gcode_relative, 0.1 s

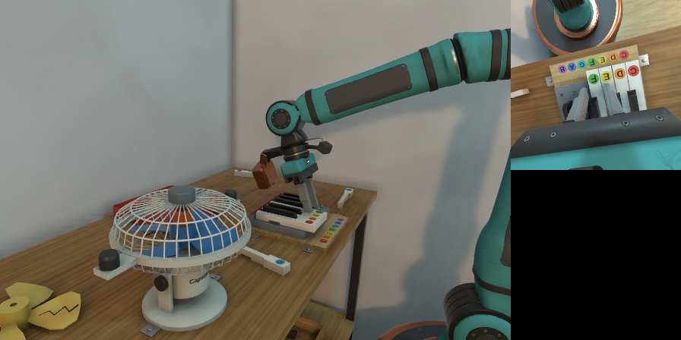R 468 -11 63, -34 6 -94, 17 99 0, 29. Camera 344 803 373, 30 -91 -27, -95 -32 2

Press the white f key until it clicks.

G91 G1 X0.3 Y0.0 Z0.5 A-0.1 B-0.8 C0.0 S36.4
